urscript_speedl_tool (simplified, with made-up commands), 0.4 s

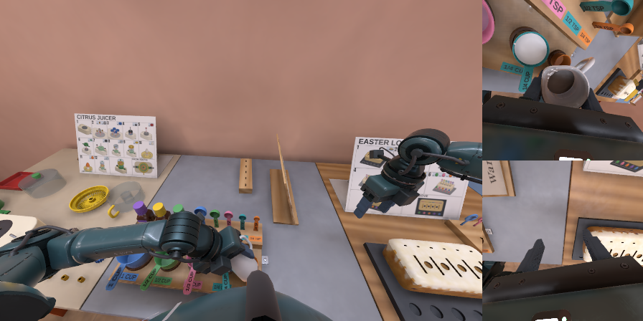R 363 383 268, 0 100 -1, 98 0 21, 71. L -3 467 174, 51 85 10, 81 -52 26, 55. Base. Head 5 38. Camera 568, 0 61 79, 100 0 0

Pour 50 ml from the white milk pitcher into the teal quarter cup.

right: speedl(in_tool([0.000, 0.000, 0.000, 0.00, 0.00, 0.00]), a=5)
right: rq_move(91)
left: speedl(in_tool([0.006, -0.001, -0.010, 0.24, 0.20, 0.10]), a=5)
left: rq_move(150)
set_base([0.000, 0.000, 0.000])
set_head([0.00, 0.00])
